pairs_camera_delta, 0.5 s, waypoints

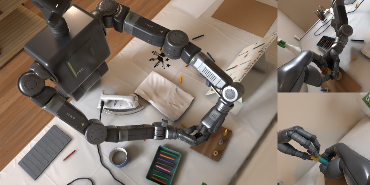R 312 167 1235, 89 -44 12, 43 76 -49, 2, tips 15 40 122, 24 58 125, 4 54 124, -10 43 56, -22 42 51. L 302 150 1192, 13 49 86, 74 -62 24, 14, tips 15 -33 124, 24 -63 126, 6 -62 125, -10 -43 56, -22 -42 51. Base. Camera 1270, -14 -49 -86

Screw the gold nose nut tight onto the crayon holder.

R: position x=-1 y=+1 z=-1 rotation rx=+0.1 ry=+0.1 rz=+0.1 grip=+29 thumb thumb_x=+0 thumb_y=-16 thumb_z=+2 index index_x=+0 index_y=+11 index_z=+0 middle middle_x=+2 middle_y=+16 middle_z=+2 ring ring_x=+0 ring_y=-1 ring_z=+7 little little_x=+1 little_y=-3 little_z=+7 | L: position x=+1 y=-1 z=+0 rotation rx=+0.1 ry=+0.0 rz=-0.3 grip=-14 thumb thumb_x=+2 thumb_y=-11 thumb_z=-3 index index_x=-3 index_y=+13 index_z=-5 middle middle_x=+1 middle_y=+5 middle_z=-2 ring ring_x=+0 ring_y=+0 ring_z=+0 little little_x=+0 little_y=+0 little_z=+0 | base forward=+0 left=+0 turn_left=+0.0
